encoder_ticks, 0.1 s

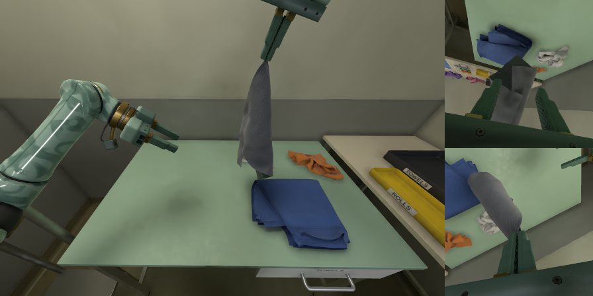R joints 139 20 -97 65 159 -114 95, 532 -98 1354, 26 23 -94, 12 95 27, 2. L joints 65 43 -35 102 130 -100 0, 506 143 1135, 13 -75 -65, 99 17 0, 51. Torso joints 340. Base. Head 0 38. Camera 152 0 1389, 79 0 -62, 0 -100 0
3631,2281,939,2782,3857,754,3125,2,2792,2533,1653,3207,3527,913,2045,51,340,0,0,2048,2048,2480

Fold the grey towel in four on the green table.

3623,2272,948,2774,3847,742,3240,3,2791,2533,1653,3207,3526,913,2044,51,340,0,0,2048,2048,2480
